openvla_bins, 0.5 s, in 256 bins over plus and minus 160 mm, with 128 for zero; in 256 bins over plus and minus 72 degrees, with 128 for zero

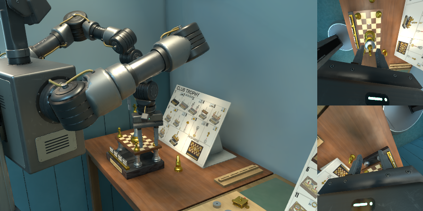R -38 143 1233, 5 95 30, -98 10 -18, 47. L -100 4 1379, 5 95 30, 98 -11 19, 33. Base. Camera 674, -4 -95 -30

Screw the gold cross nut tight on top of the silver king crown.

128 128 128 128 128 128 109 128 128 128 128 143 133 0 128 128 128
